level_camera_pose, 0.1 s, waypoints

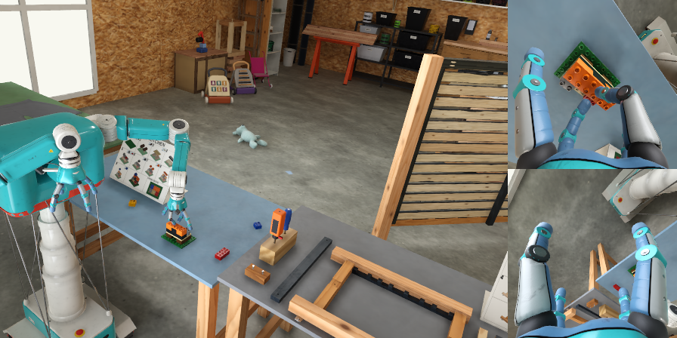R -500 707 1062, 0 100 0, 57 0 82, 126, tips 0 -73 123, 72 0 123, 0 72 123, -72 0 123. L -239 1028 1440, -1 100 -1, -57 -1 -82, 13, tips 0 14 122, 81 0 119, 0 -12 121, -81 0 119. Base. Camera 1129, 5 45 89, 99 -10 0
R375677516500600500557500582126t500500500i500500500m500500500r500500500 L440757610499600499443499418013t500500500i500500500m500500500r500500500 B500500500

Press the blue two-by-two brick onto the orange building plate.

L440753610499600500444499417022t500504501i512500492m500494502r488500492
